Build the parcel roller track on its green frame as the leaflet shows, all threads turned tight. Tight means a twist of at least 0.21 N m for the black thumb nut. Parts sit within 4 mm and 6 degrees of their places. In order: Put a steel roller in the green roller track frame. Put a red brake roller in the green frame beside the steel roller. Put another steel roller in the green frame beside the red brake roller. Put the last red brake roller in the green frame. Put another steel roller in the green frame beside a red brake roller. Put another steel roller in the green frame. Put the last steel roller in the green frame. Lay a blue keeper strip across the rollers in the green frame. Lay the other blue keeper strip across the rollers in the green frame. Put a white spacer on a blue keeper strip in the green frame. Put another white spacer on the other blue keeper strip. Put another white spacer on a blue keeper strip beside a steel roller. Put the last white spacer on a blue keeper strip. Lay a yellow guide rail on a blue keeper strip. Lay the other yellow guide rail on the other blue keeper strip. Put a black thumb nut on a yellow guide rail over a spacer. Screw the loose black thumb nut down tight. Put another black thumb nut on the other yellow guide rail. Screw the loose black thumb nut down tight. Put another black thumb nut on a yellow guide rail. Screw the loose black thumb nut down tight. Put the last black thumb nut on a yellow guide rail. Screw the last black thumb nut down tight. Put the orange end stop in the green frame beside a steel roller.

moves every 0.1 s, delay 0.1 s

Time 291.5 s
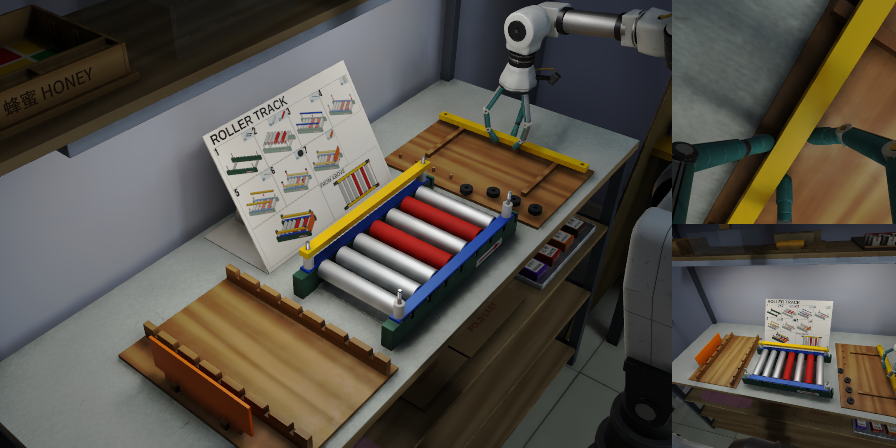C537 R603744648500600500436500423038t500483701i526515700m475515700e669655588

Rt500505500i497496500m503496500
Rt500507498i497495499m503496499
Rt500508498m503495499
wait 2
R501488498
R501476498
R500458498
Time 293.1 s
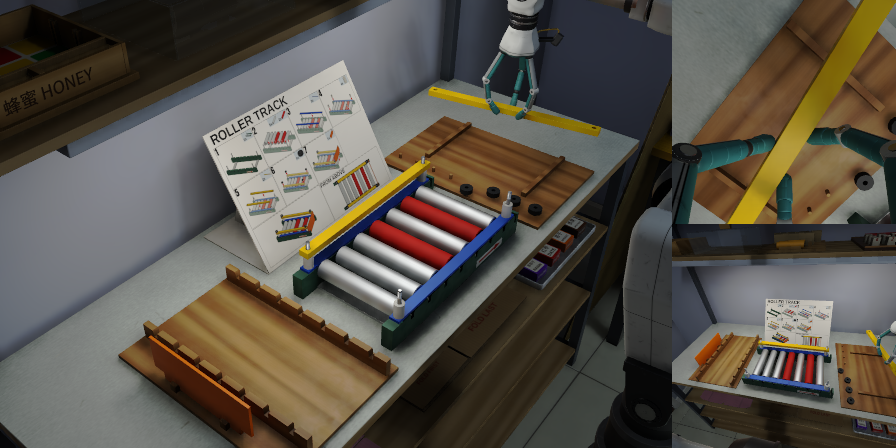C537 R596714630500600501454501411037t500484701i525515700m475515700e673646586

R473493426499474500500e498498500
R472493426499474500500e493496501
R473494426499473500500e490493501
R473494426499473500500
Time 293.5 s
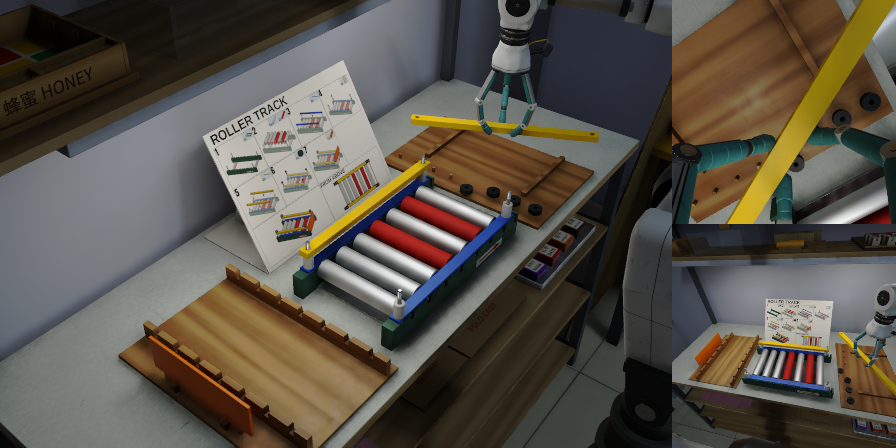C537 R586712606500600501483501401037t500484701i525515700m475515700e674644585

R473494425499473500500
R473494425499474500500
R473495426499474500500
R473494426500474500500e465484500
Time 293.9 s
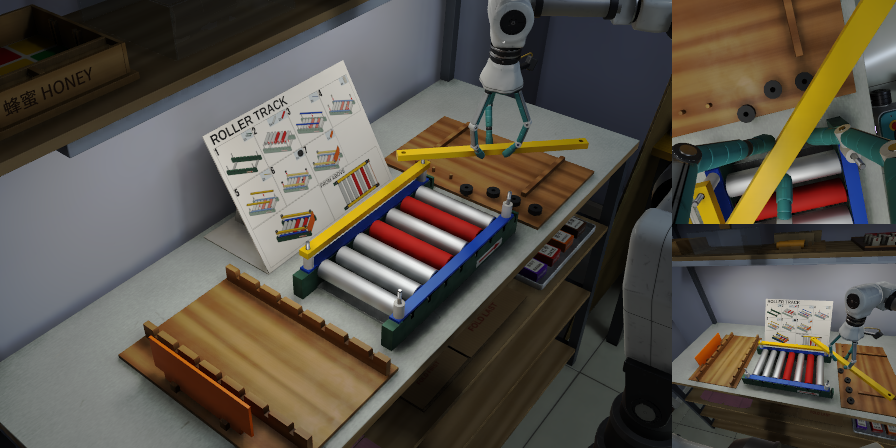C537 R577711582500600501514501401037t500484701i525515700m475515700e667640586

R473494426499474500500e461484499
R473494426500474500500e457482497
R473494426499474500500e453484495
R473494428499474500500e450486493
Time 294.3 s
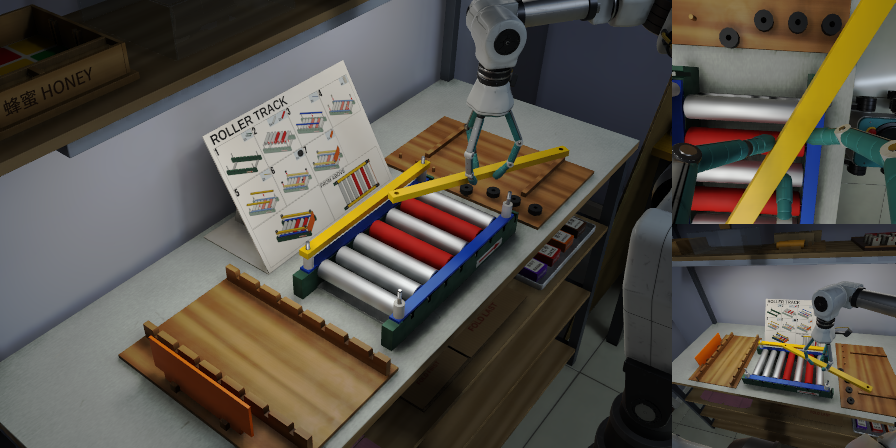C537 R567710557500600501543501410037t500484701i525515700m475515700e653634586

R474495430499475500500e448487490
R477496437499477500500e454489490
R481499445499481500500
R485508456500485501500
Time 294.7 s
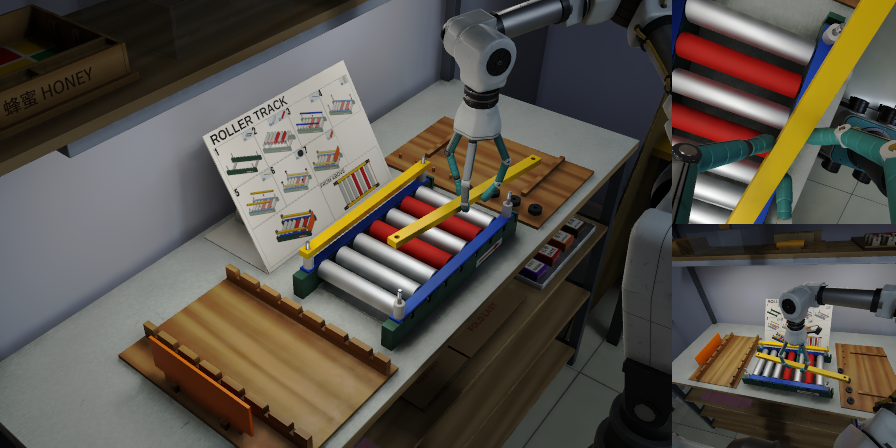C537 R558708535500600500567500426037t500484701i525515700m475515700e634628582

R488517466500488501500
R492522478
R496522488499496500500
R500515495
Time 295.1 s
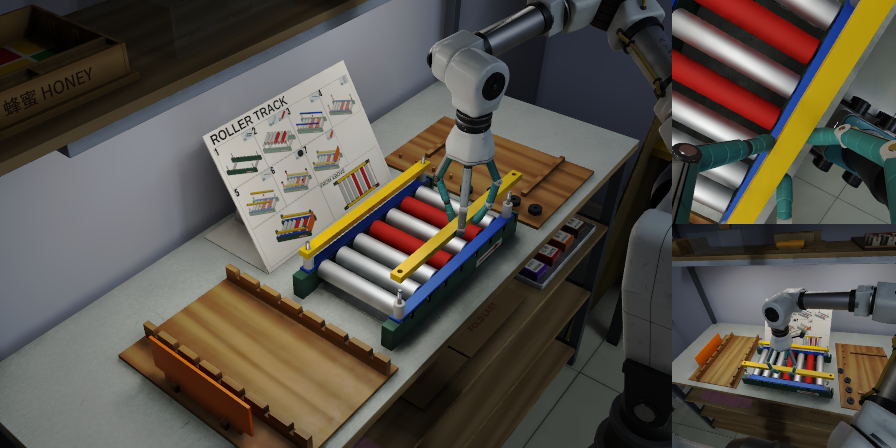C537 R554714524500600501576500435037t500484701i525515700m475515700e623628580

hold
hold
hold
hold
hold
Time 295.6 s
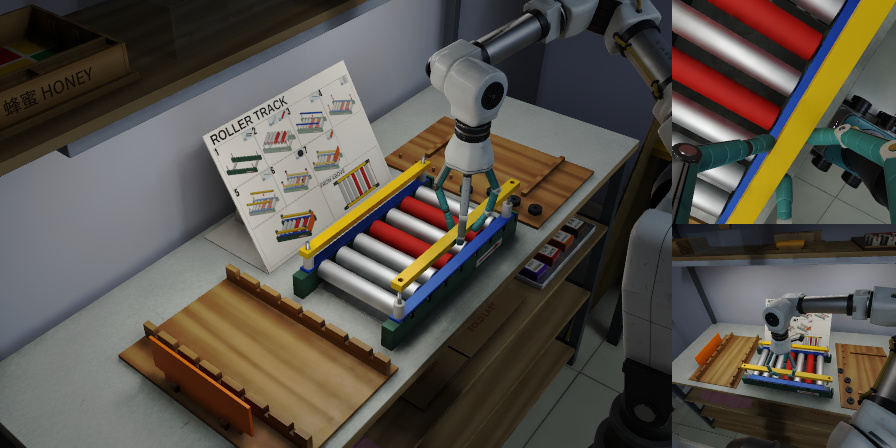C537 R554717524500600500577500436037t500484701i525515700m475515700e621630580

hold
R500499499
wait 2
R499501498
R499504498501499500500
R499506498
R500507498
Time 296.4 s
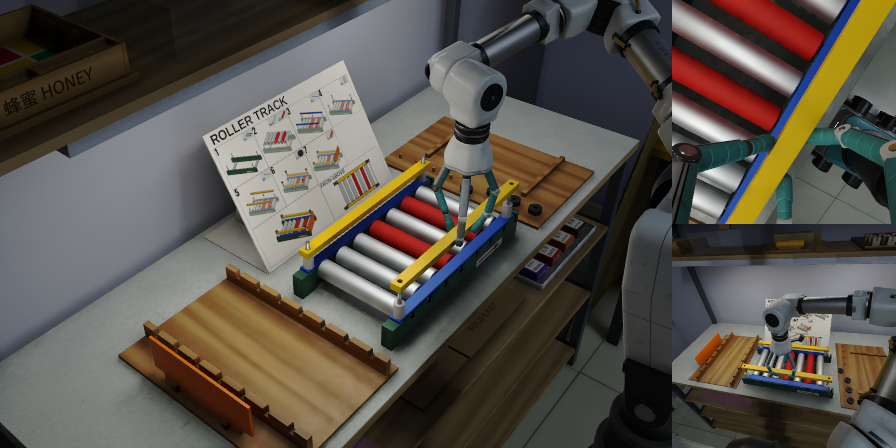C537 R554718524500600500577500436037t500484701i525515700m475515700e621631580

R500507498
R500507498
hold
hold
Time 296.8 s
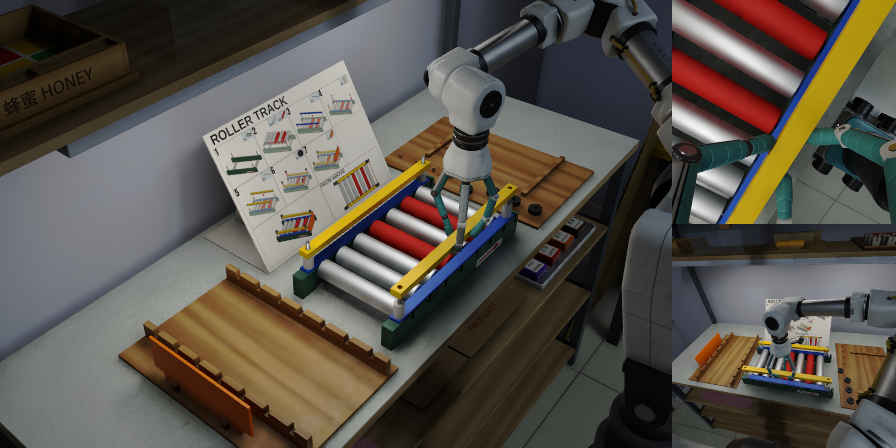C537 R554721524500600500577500436037t500484701i525515700m475515700e620632580

hold
hold
R501505499
R501510499499500501500
R501514499
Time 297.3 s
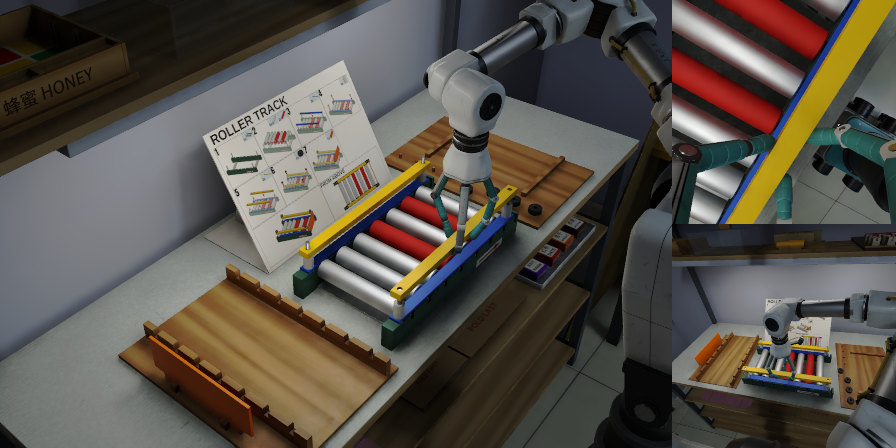C537 R554722524500600500577500436037t500484701i525515700m475515700e620632580

R500513498
R500508498
R500503498
hold
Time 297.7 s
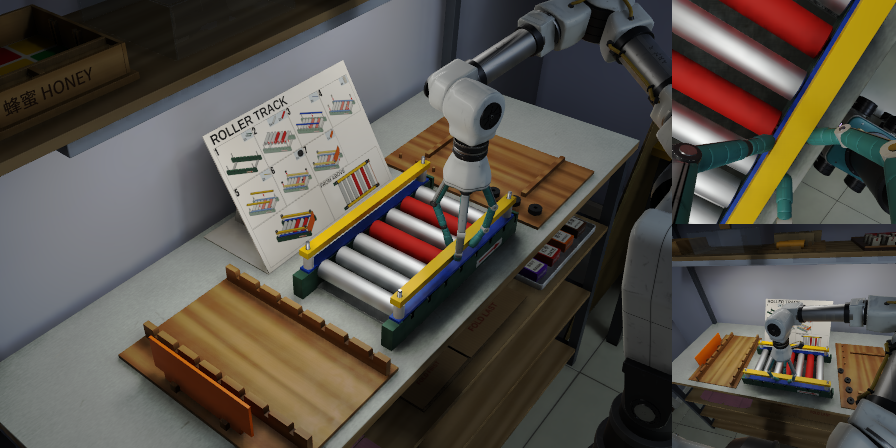C537 R554727524499600499577500436037t500484701i525515700m475515700e620635581

hold
Rt500498499i505503500m495503500
hold
Rt500498499i505503500m495503500
Rt500497499i502501500m498501500
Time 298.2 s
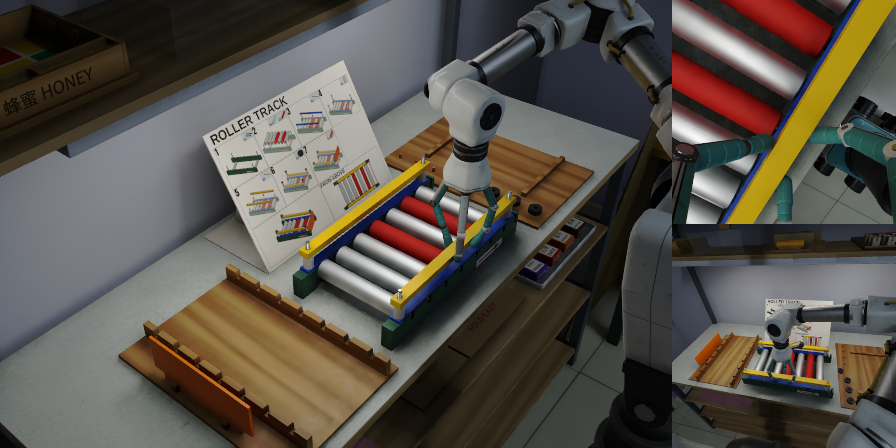C537 R554727524499600499577500436043t500483701i528517700m472517700e620635581

Rt500497500i501500500
Rt500496500
hold
hold
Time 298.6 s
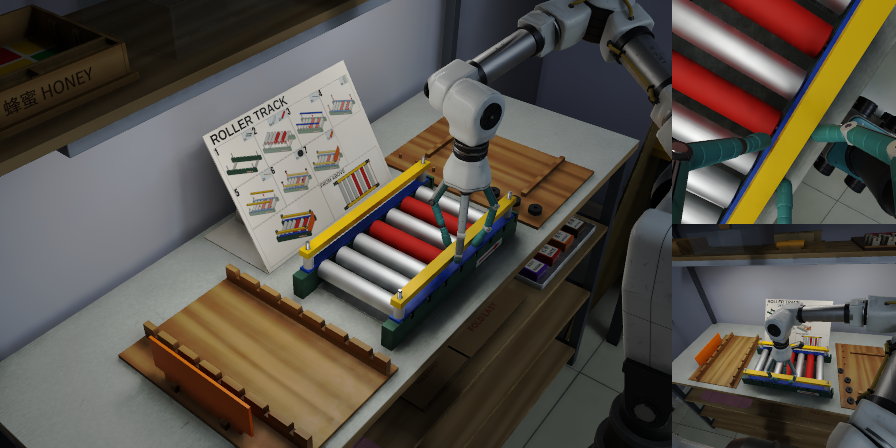C537 R554727524499600499577500436048t500479700i530518700m470518700e620635581

hold
R500489499t500493500i495497500m505497500e504494499
R501478500500499500500e508488498
R502465507500495500500e517487501
R504461516500489500500
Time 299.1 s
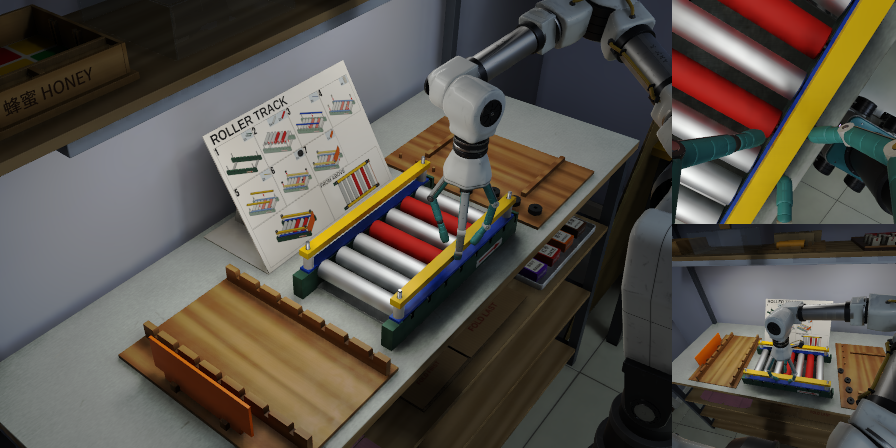C537 R554724524499600499577500437047t500471700i527516700m474516700e620633581

R507470530500480500500
R509486543501472500500
R512502554501464500500
R513513561501459500500
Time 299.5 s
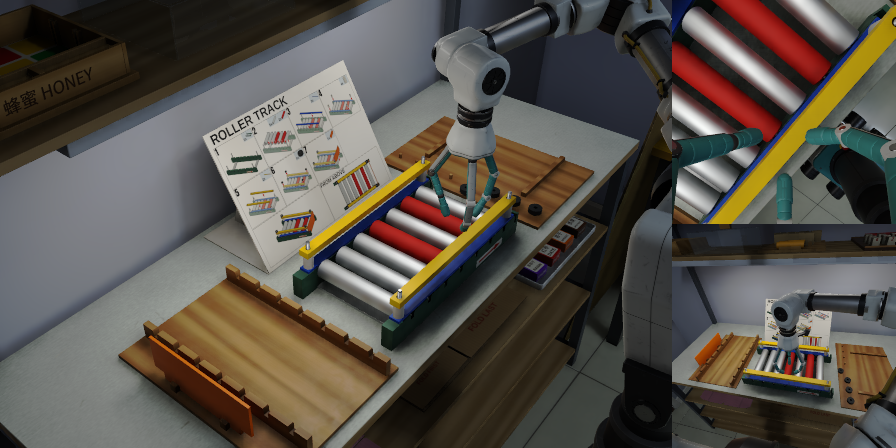C537 R556714533499600499588501453046t500470700i525515700m475515700e629632583

R514520566501456499500e542528514
R514523569501454499500e540526511
R514524571501453500500e538525508
R515524571501452500500e535524506
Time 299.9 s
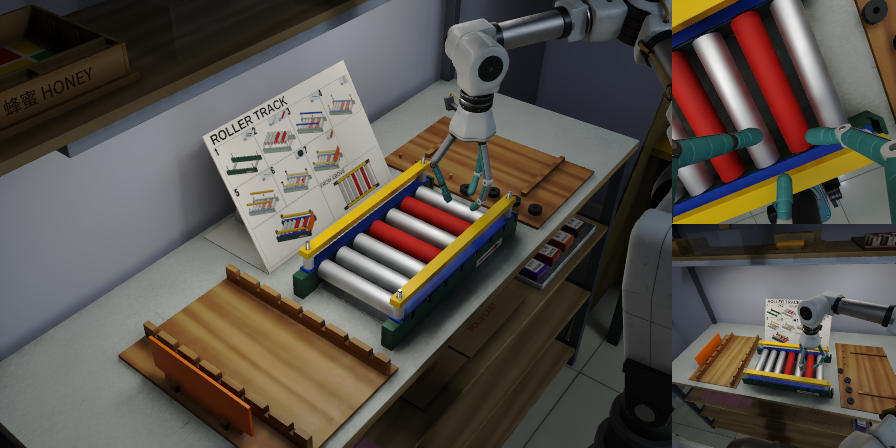C537 R560720554500600499600500500046t500470700i525515700m475515700e643641588

R515524571501452500500e533522504
R515523569501453500500e525521503
R513521564501457500500e520518502
R512518555501462500500e516513501
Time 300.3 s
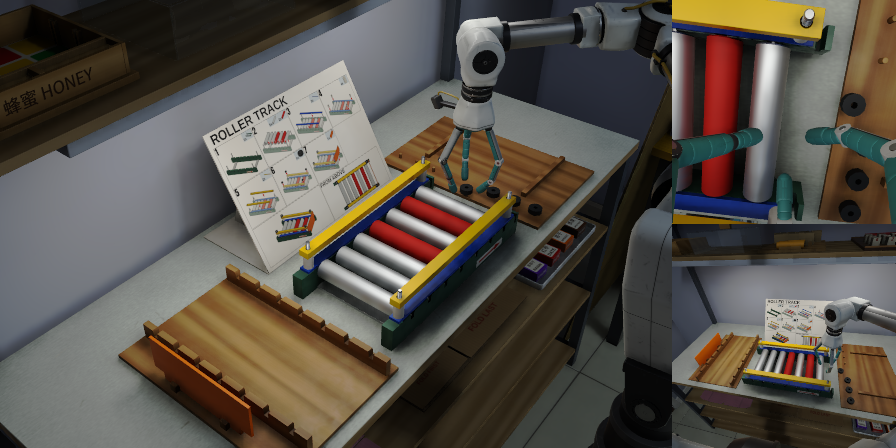C537 R565728579500600499586501552046t500470700i525515700m475515700e654649589

R509515543501469501500
R507513532501477500500
R504514519501486500500
R502514509501493500500
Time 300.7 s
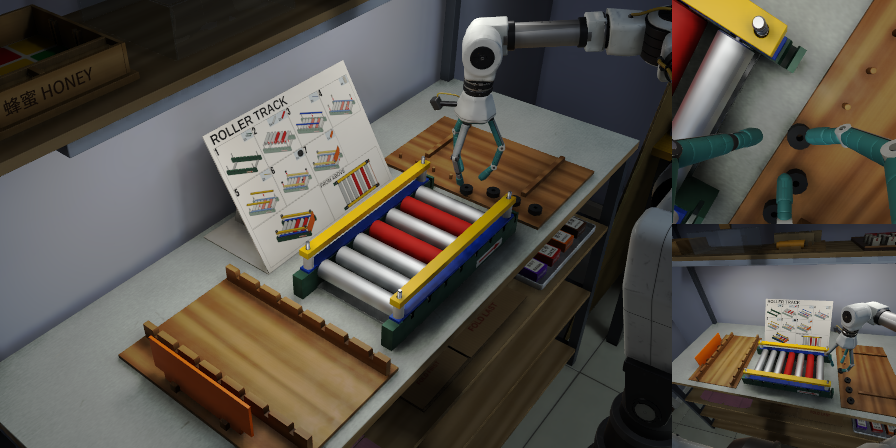C537 R569734596500600499560501580046t500470700i525515700m475515700e658652589

R501511502
hold
hold
hold
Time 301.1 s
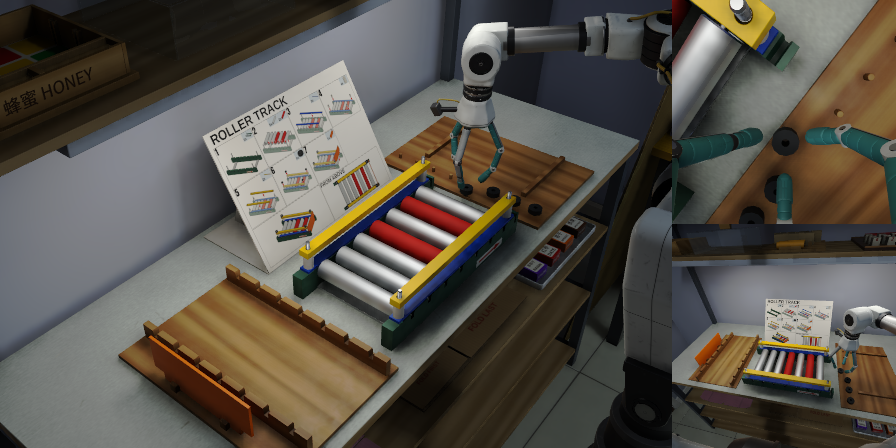C537 R570739598500600499554500584046t500470700i525515700m475515700e658654590

R500506499
R501514500500499500500
R501519500
R501518499
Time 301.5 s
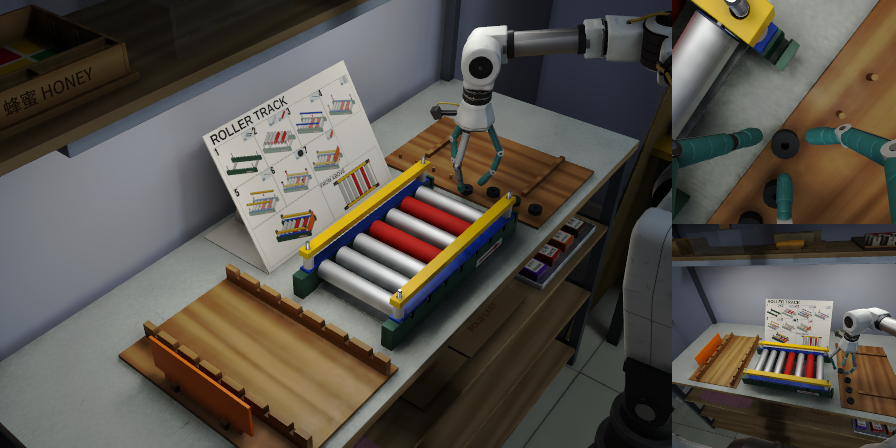C537 R570741598500600499554500584046t500470700i525515700m475515700e658655590

R500512499
hold
hold
hold
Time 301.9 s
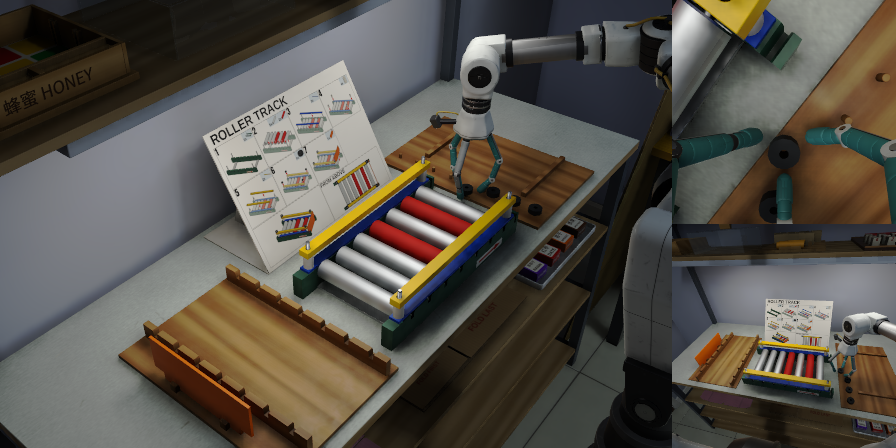C537 R570746599500600499554500584046t500470700i525515700m475515700e657657590

R500498498
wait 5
R500498499501500500500t500507500i495497500m505496500
Rt500513500i490494500m510493500
Rt500503499i498499499m502499499
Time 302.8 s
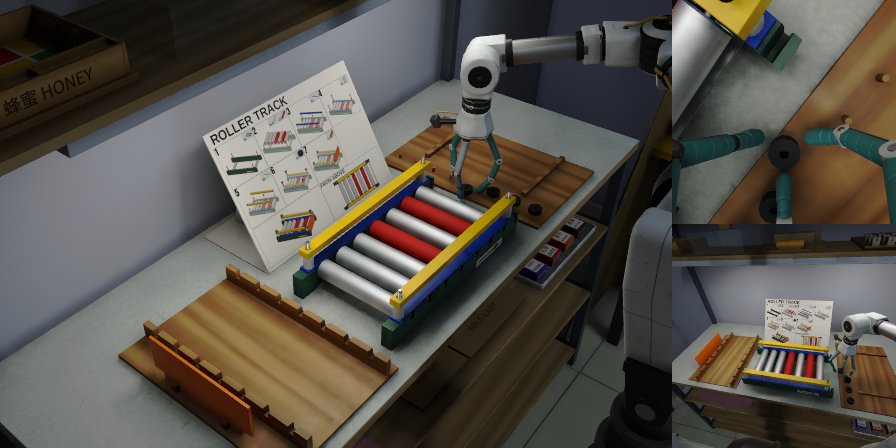C537 R570746599500600500554500584039t500475700i523513700m478513700e657657590

Rt500507498i492495498m508496498
Rt500504500i498498500m503498500
Ri497498501
Rt500501499i498499499m502498499
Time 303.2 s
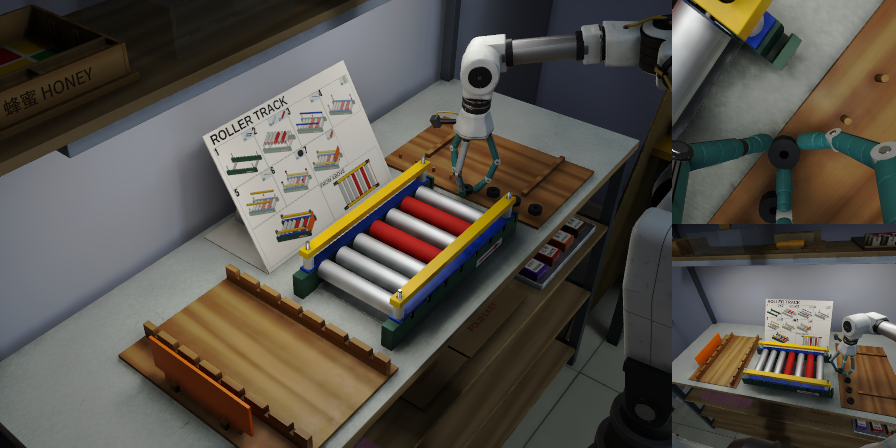C537 R570746599500600500554500584026t500481700i517510699m483510700e657657590

Rt500505497i492495497m508495497
Rt500510496i487492495m513492495
hold
R500493498
R500485498
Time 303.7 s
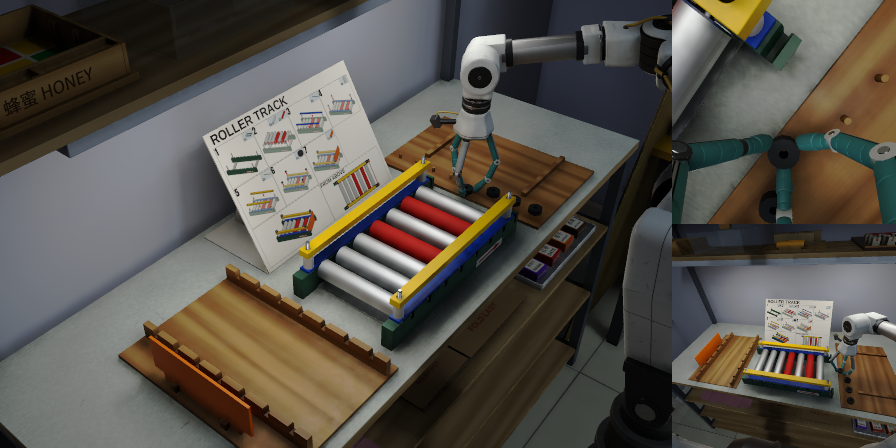C537 R570746599500600500554500584024t500482699i516510699m484509699e657657590

R499470498500499500500
R498456498500497500500i489493496
R493444497500488500500e498481498
R484439496500473500500e487478498
